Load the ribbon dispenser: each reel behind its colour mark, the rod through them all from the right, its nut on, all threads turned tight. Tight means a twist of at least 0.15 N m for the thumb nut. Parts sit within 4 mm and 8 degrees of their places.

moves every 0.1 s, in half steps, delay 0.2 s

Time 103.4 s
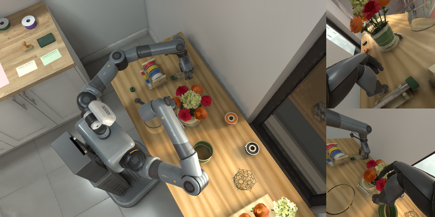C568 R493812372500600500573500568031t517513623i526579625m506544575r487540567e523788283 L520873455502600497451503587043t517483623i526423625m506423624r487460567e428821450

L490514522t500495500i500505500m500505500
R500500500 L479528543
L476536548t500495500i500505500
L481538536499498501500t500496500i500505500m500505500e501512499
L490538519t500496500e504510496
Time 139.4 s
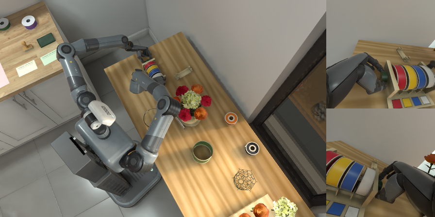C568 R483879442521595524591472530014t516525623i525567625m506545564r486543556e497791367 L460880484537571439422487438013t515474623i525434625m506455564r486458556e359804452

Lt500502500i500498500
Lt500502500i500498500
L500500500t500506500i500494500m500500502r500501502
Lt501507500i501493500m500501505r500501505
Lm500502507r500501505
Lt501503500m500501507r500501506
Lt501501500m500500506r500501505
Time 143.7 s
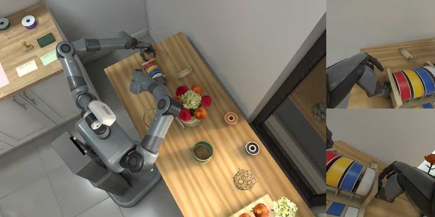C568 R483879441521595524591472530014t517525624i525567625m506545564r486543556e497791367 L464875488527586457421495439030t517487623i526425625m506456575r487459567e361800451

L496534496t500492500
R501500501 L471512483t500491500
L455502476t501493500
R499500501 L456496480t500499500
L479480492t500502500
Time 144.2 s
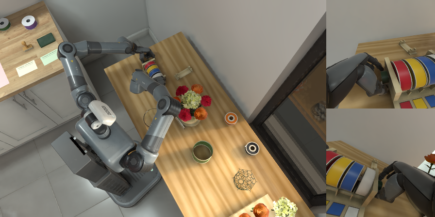C568 R483879442521595524591472530014t517525624i525567625m506545564r486543556e497791366 L461885485527586457421494439025t517482623i526425625m506456575r487459567e360802451

L501462499t500503500
L499452496
L489452494
L504462507i499505499
L530478524i499506499
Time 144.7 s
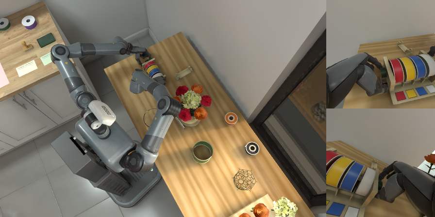C568 R483879442521595524591472530014t517525624i525567625m506545564r486543556e497791367 L456879483527586457421495439027t517482623i527420625m506456575r487459567e352801447

L549496531e549490526
L549514526i500500501
L524530508i500499500
L496542493i500499500
L496558493
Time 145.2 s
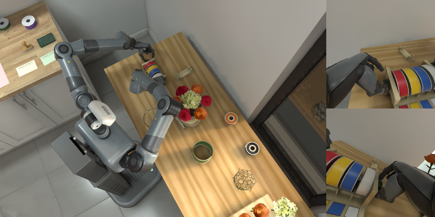C568 R483879442521595524591472530014t517525624i525567625m506545564r486543556e497791367 L464874487527586457421494439025t517483623i526425625m506456575r487459567e360800450

L508556501t500493500
L495534497t500492500
L471512486t501491500
L455502476t501493500
L456496478t501500500
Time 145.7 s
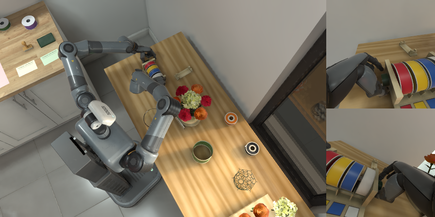C568 R483879442521595524591472530014t517525624i525567625m506545564r486543556e496791367 L463885486527586457421494439028t516486623i526424625m506456575r487459567e362802452

L479480489
L501464499t500503500
L499454499
L490452495i500503500
L504460507i500506500
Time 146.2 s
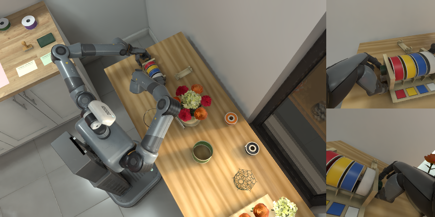C568 R483879442521595524591472530014t517525624i525567625m506545564r486543556e497791367 L456881483527586457421495439026t517482623i526422625m506456575r487459567e353801448

L527476524i500507500
L548496533i500503500e554490527
L549516526i500499500
L525530510
L493540493
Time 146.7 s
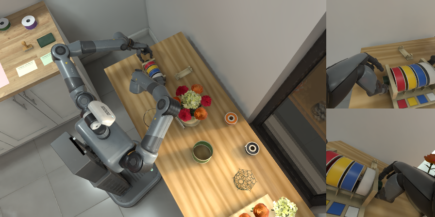C568 R483879442521595524591472530014t517525624i525567625m506545564r486543556e497791367 L461873486527586457421494439025t517483623i526426625m506456575r487459567e357800449

R499500501 L477538483
L480522483t499493500
L485506489
Lt500498500
Lt500501500
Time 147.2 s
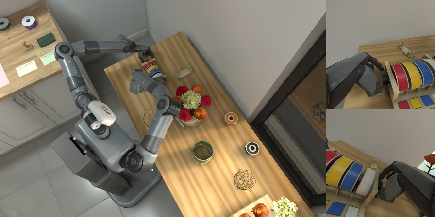C568 R483879442521595524591472530014t517525624i525567625m506545564r486543556e497791366 L461880485527586457421494439027t517484624i526424625m506456575r487459567e358801450

hold
L499500499
L486500494500500503500
L472496490498500504500
Rt504515496i498486496 L471478488
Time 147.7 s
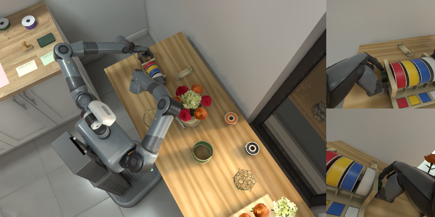C568 R483879442521595524591472530014t517525624i525567625m506545564r486543556e497791366 L460880484527586457421495439026t516483623i526424625m506456575r487459567e357801449

L479462489499500501500
L504464507i499507499
L530478524i499508499
L548496533i500503500
L548514527
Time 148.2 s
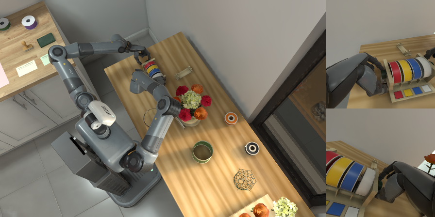C568 R483879441521595524591472530014t517525623i525567625m506545564r486543556e497791367 L456874483525587457421492439027t516483623i526423625m506456575r487459567e352800446

L524532508i500499500
L498542491e511502506
L495554491
L508552501t501494500
L493534495t501494500
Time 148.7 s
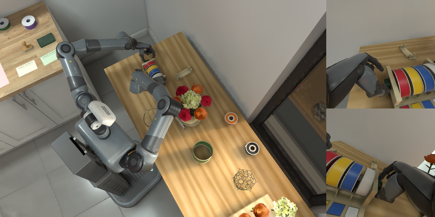C568 R483879441521595524591472530014t517525623i525567625m506545564r486543556e497791367 L462878487525586456421492439030t516488623i526425625m506456575r487459567e361800451

L470512484t501494500
L453498477
L456492478t500501500
L479478489
L503464500
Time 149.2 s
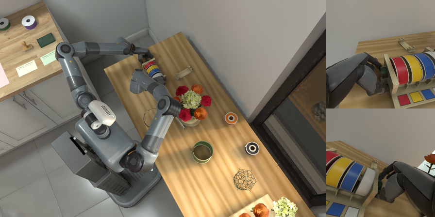C568 R483879442521595524591472530014t517525623i525567625m506545564r486543556e497791367 L458885484525587457421492439024t517481624i526425625m506456575r487459567e357801450

L501452499
L489450494i500504500
L502458506i499508500
L528476523i499509500
L549496531i500504500e554490527
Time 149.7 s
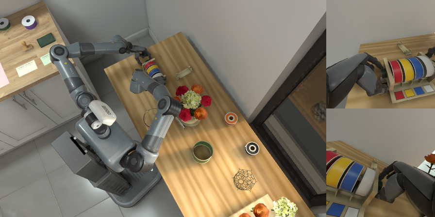C568 R483879442521595524591472530014t517525623i525567625m506545564r486543556e497791366 L455876482525587457421492439029t517483624i527418625m506456575r487459567e351800446

L549516526i500499500
L524530508
L495542494
L493556493
L506554500t500494500
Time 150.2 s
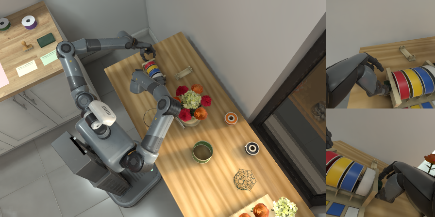C568 R483879442521595524591472530014t517525623i525567625m506545564r486543556e497791367 L464875488525586456421492439029t517486624i526425625m506456575r487459567e361799451

L493532495t500494500
L470512484t500494500
L455500476t500497500
L456492478t500501500
L479478489
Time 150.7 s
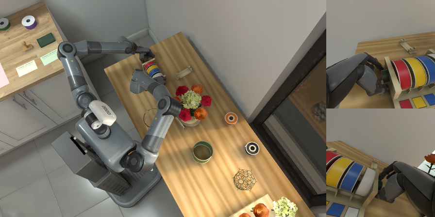C568 R483879442521595524591472530014t517525623i525567625m506545564r486543556e497791366 L461885485525587456421492439025t517482624i526425625m506456575r487459567e360801451

L503464500
L501452499
L490448495i500505499
L504458507i499508499
L528476523i499510499e533488516
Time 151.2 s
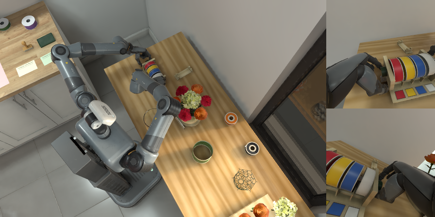C568 R483879442521595523591472530014t517525623i525567625m506545564r486543556e497791366 L456879482525587456421492439029t517483624i527419626m506456575r487459567e353801447

L549496531i500503500
L551514527i500499500
L521532508
L495542494i500498500
L493556493
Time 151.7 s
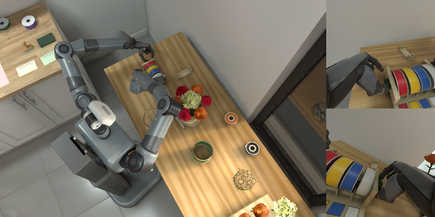C568 R483879442521595524591472530014t517525623i525567625m506545564r486543556e497791367 L463874487525586456421492439025t517483624i526426625m506456575r487459567e360799450

L507556499t499494500
L495534494
L470512484t500493500
L453500477
L456494478t501500500
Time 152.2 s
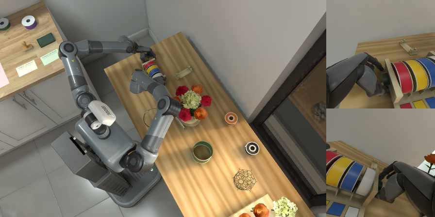C568 R483879442521595524591472530014t517525623i525567625m506545564r486543556e497791367 L463885486525586456421492439027t516484624i526425625m506456575r487459567e362801452

L479478489t500502500
L504466502
L522472510
L528482510497500503500i499505500
L521496508483496520500e551486521
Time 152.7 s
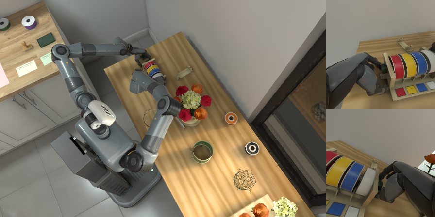C568 R483879442521595523591472530014t517525623i525567625m506545564r486543556e497791366 L456882483525587456421492439027t517483624i526421625m506456575r487459567e354801448

L512504511467492538500i500501500
L509504510459492547500
L508506506457494548500i500499500
L507506505459496547500
L505506503459494547500
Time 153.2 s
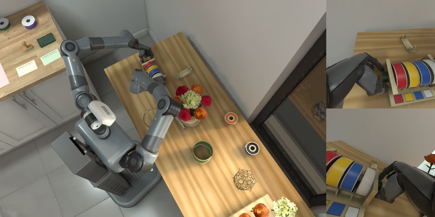C568 R483879442521595524591472530014t517525623i525567625m506545564r486543556e497791367 L460880485508580440429462440026t517483624i526425625m506456575r487459567e369799454

L504506504462492547500e608526514
L502506506463492549500
L501504504463490549500
L501506501466490546500
L499504501480494529500
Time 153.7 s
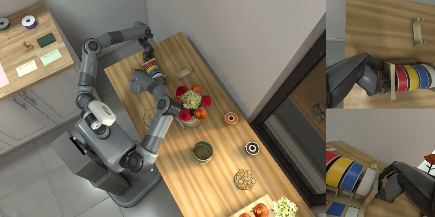C568 R483879442521595524591472530014t517525623i525567625m506545564r486543556e497791367 L460881485483550415460418460026t517483624i526425625m506456575r487459567e397805458

L499500501492498509500
hold
L497500500
Rt504518495i498482494 Lt501497500i500503500
Rt505526492i498475490 L499500499t500491500i499509500
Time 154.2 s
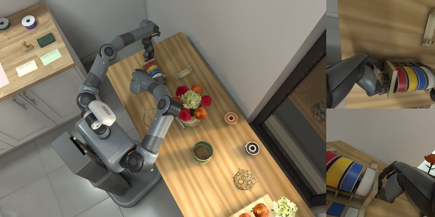C568 R483879442521595524591472530014t517525623i525567625m506545564r486543556e497791366 L460880485479531407481406473026t516483624i526424625m506456575r487459567e411815457

R500500500t505527491i498474489 L496498498500498503500t500494500i499507500
Rt505528491i498472489 L496496498t500492499i499507499m500500499r500500499
L496498498500498503500t502484496i499513495m500500497r500500497
Lt502475492i498521491
L497500500500498500500t502483495i499515495m500500497r500500497
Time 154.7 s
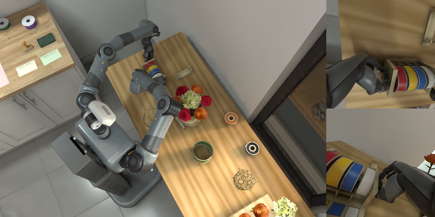C568 R483879442521595524591472530014t517526623i525567625m506545564r486543556e497791367 L460880484480530407483405473016t517477624i525432625m506456575r487459567e410814457

L499500501m500500497r500500497
L499500501500500497500t503481494i499517494m500500497r500500497
R500500500500500503500i498474490 L499498501508500488500t503478493i498520492m500500497r500500497
R500500500498500507500 L497496500516500473500t503477493i498521492m500500497r500500497
R500500500495500510500 L494496500524500460500t503473492i498524491m500500497
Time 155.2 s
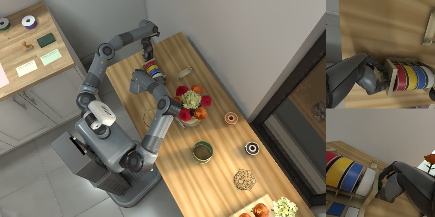C568 R483879442521595524591472530014t516526623i525566625m506545564r486543556e497791367 L460880484481530407483405473012t516474623i525434624m506456570r487459562e409813457

R501500501494500511500t506526491 L494496500528500451500m500500497r500499497
R503500500492500512500 L493494498535502440500
R503500500491500514500 L492496497540502430500i498525490m500499498
R503500500491500516500 L490496495543500425500t504474491m500499498r500499499
R504500502489500518500 L490498495544500423500
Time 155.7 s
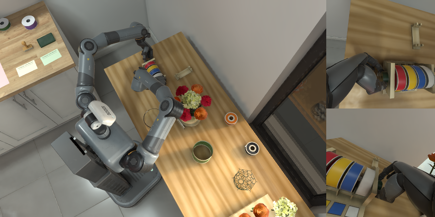C568 R483879442513597520593482530014t517526623i525567625m506545564r486543556e500791365 L460880484496555417450427454011t516473623i525434624m506456565r487459557e384804458

R504500502492500515500 L490498495538500434500
R503500500494500511500t505525492i498475490 L492500497530500447500
R501500501494500511500 L493502498525502453500
R501500501495500510500t505525492i498477491 L495502497519502464500
L496502498513500475500t502476492i498528488
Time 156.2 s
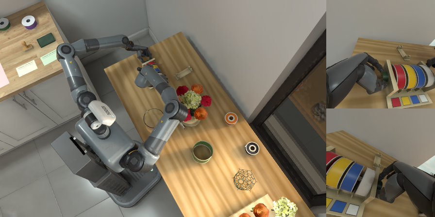C568 R483879442500599512595496531014t517525623i525566625m506545564r486543556e505793362 L459880484536571440422487439011t517472623i525433625m506455563r486458557e358805451

R500500500498500504500 L496500498508500482500
R500498500497500505500 L496500498508502485500
L497500497509502484500i498527489
R500500500498500504500 L497500497509500484500
R500498500497500505500 L497500497508500482500
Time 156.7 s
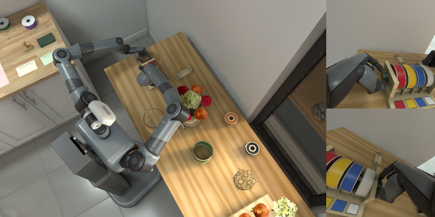C568 R484879442495599509595502531014t516525624i525565624m506545564r486543556e507795361 L459880484551568448422512439011t518472623i525433625m506455563r486458557e351813449

R500498500495500507500t506527491 L497500497513502475500
R500500500495500507500 L497500497516502470500
L496500498513500478500t501477492i498528488
R499498499
L499498499502500496500
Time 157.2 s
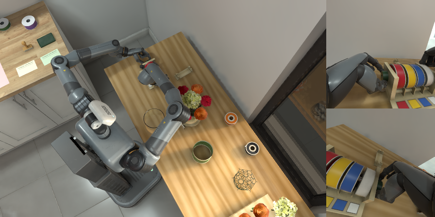C568 R484879442491599507595507531014t516525624i525565624m506545564r486543556e508796361 L459880484564562455426533442011t518471623i525432625m506455563r486458557e343828445

hold
Lt500478493
R499498499500500503500
hold
hold
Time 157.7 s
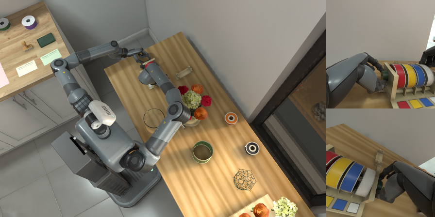C568 R484879442490599506595507531014t516525624i525565624m506545564r486543556e508796361 L459880484566561456428536442011t518471623i525432625m506455563r486458557e342830444

R499498499499500501500
Lt499479493
Re510516499
Re521536497
Re526550496
R499500499500500500500t505524493i498480493e523550496 Lt499482494i498525490
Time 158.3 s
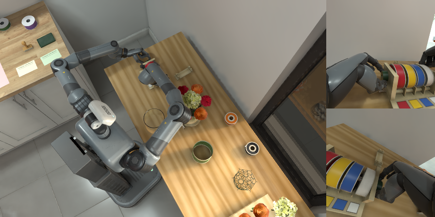C568 R484879442490599506595508531014t516525624i525565624m506545564r486543556e509797361 L459880484566561456428536442011t518471623i525432625m506455563r486458557e342830444

Rt502510498i499492498e516536497 L500498500t499492498i499511497
R500498497t500499500i500501500 L501498501500502497500t500501500i500499500e501520499
R497498497503500495500t500499500 L504498502492502509500t500501500e507502505
R496498496508500485500t500499500i500501500 L507496502483502526500t500501500i500498500e515472514
R496500496514498474500t500498500i500501500 L507494502475502544500t500502500i500498500e527450521
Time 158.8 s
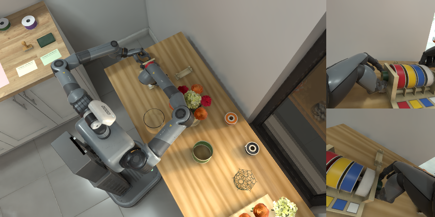C568 R484879442490599507595507531016t516523624i525567625m506545564r486543556e513806360 L459880484566561455427536442013t518473623i526431625m506455563r486458557e342832444

R493500495519498467500t500495500i500503500m500500501 L507496502467500559500t500504500i500496500m500500501
R492500494524500457500t501493500i501508500m500499505r500499504 L507494505460498573500t500509500i500494500m500501505r500501505
R492502494527502452500t501495500i501509500m500498507r500499505 L507496507454498584500t500509500i500496500m500502507
R492504497529500448500i500505500m500499508r500499505 L507502507451498589500t500509500m500501507r500501505
R492506497529500448500i500501500m500500506r500499505 L507506507452498591500t500503501m500500506r500501505
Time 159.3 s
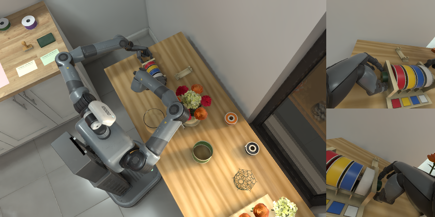C568 R483879441520595523592474530025t517518624i526573625m506544567r487542558e507802364 L460880484531569435423478441022t517480623i526425625m506456566r487458559e351823450

R493506495527500452500r500499505 L508506503454500584500t500500501m500499505r500501505
R495506494525500459500i500499500m500500502r500499504 L508504501459500574500t500498500e646510520
R496504496519500467500t500501500r500499503 L506502498465500560500
R497504497514500474500m500500501 L504502499473502545500r500500501
R497502500509500484500 L503504497484502527500
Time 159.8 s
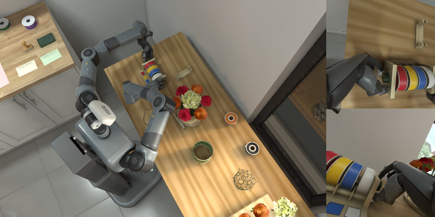C568 R483879441556571544571432519027t517516624i526576625m506544574r487541566e491803374 L459880485488542410467413464027t517484624i526425625m506456575r487460566e385829460

hold
R499500499 L499500499499500501500
hold
hold
hold
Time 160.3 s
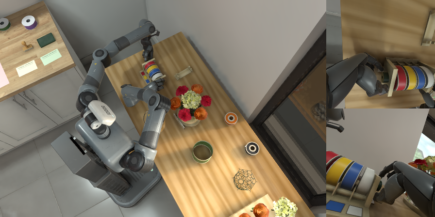C568 R482879441562562548564425515026t517517624i526576625m506544575r487540567e485806377 L460880484481530407482405473026t517483623i526425625m506456575r487460567e401830459

R503500500t500505500i500496500 L501502499t500496500i500506499
Rt500510500i499490500 L500500497499502501500t500490500i499511499
R501502499t500512500i499488500 L500500497t500489500i499511500
R501502499t500504499i500497499 Lt500491500i500504500
Rt500511497i499489497m500500498r500500498 L501500499501500501500t500502500
